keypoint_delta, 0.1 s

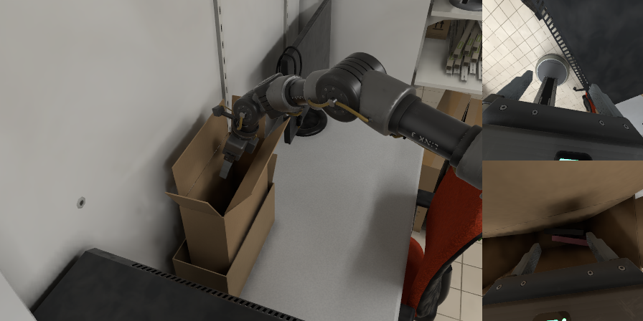R -68 769 890, -32 94 12, 36 0 93, 88. L 156 553 70, 0 100 0, -38 0 93, 110. Camera 1832, -3 65 76, 100 5 0

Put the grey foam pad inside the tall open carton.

R502490499500500500500500500 L500500500
